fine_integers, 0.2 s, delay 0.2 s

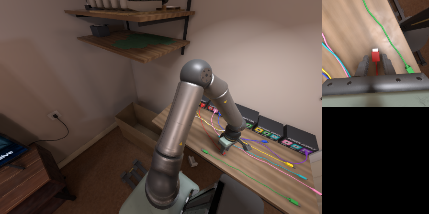R -149 -377 37, -16 8 -98, 44 90 0, 32. Base. Camera -17 85 684, 44 -56 -70, -79 -61 0
-14900,-37715,3743,-6745,-28884,-553,3187,0,0,0

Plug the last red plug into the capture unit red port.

-14794,-37785,1288,-6871,-28856,-564,0,-8,0,0
